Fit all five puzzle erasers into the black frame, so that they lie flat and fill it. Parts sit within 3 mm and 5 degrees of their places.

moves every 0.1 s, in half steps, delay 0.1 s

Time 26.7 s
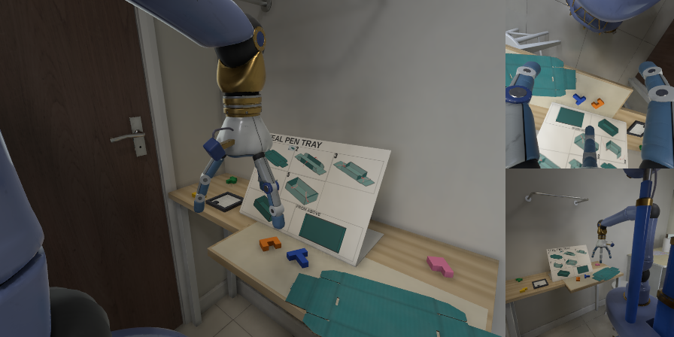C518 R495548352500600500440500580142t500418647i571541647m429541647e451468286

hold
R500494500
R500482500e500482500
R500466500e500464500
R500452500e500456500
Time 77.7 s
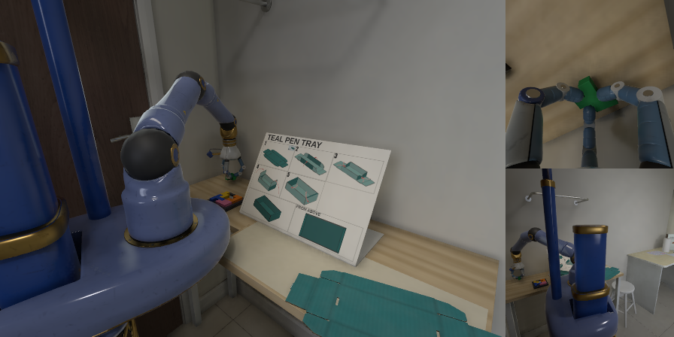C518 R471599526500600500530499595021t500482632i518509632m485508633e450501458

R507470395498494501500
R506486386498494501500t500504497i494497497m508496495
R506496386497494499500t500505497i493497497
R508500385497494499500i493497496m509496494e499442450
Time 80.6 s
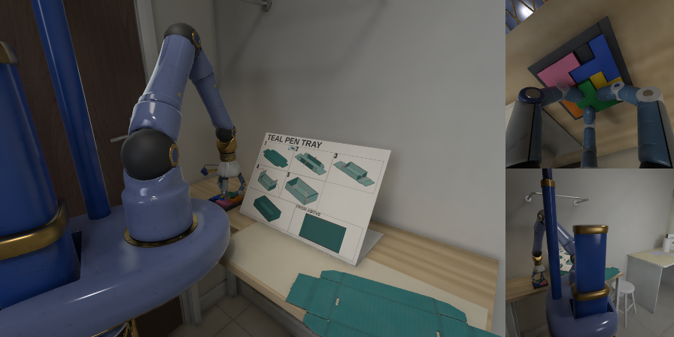C518 R474603479500600500522500598021t500482632i518509633m485508633e453473439

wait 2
Rt500502499i497499499m504498498
R500498500t500499500i500500501m500500501
Ri501501500m499501500
Rt500498500i502501500m498501500
R500496500t500497500m497502500
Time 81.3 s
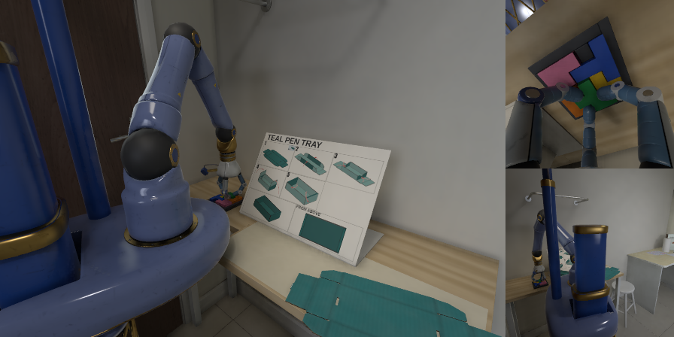C518 R474603479500600500521500598022t500481632i518509633m485508633e453473438

R500492500t500493500i506504500m493504500
R499478498t500489501i509506501m489507500
R500460500t500487505i513508508m486509506
R500438500t500485511i512507511m488508510
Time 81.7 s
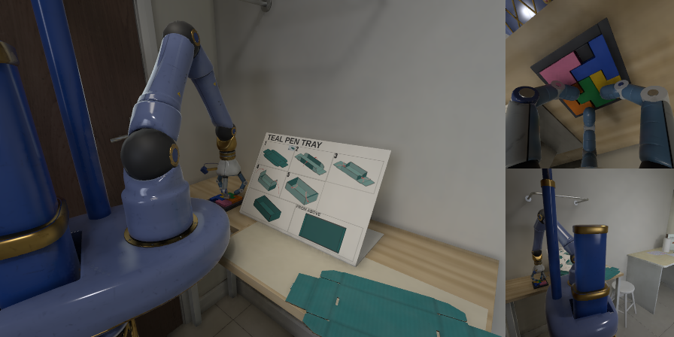C518 R473601479500600500521500598036t500474633i523513633m478512633e453471437

R500424500t500488512i509506510m491506510
R500424500t500492507i505504505m494504506
R500436500t500495503i502502502
R500460500t500498501
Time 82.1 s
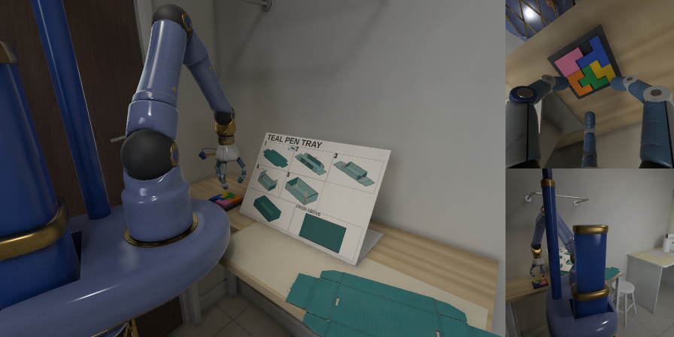C518 R473586478500600501521499598067t500458645i536521645m465521644e450464428

R500484500t500501500m499500501
Rt500501499
hold
hold
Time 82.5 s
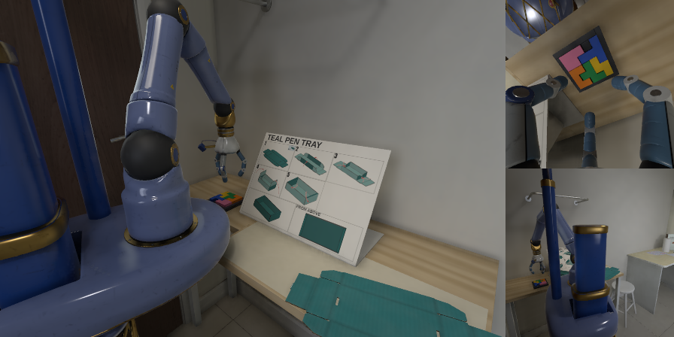C518 R473581479500600500521500598070t500457646i537522645m463522645e450462425

hold
hold
hold
hold
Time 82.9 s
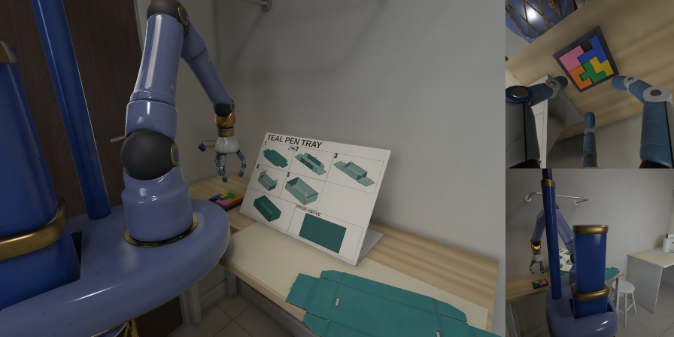C518 R473581479500600500521500598070t500457645i537522645m463522646e450462425

hold
hold
hold
hold
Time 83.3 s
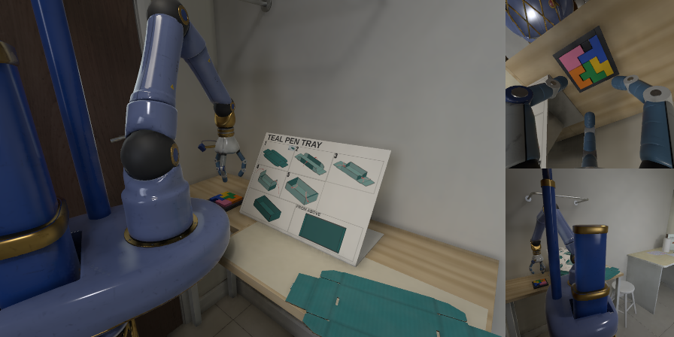C518 R473581479500600500521500598070t500457645i537522645m463522646e450462425

done
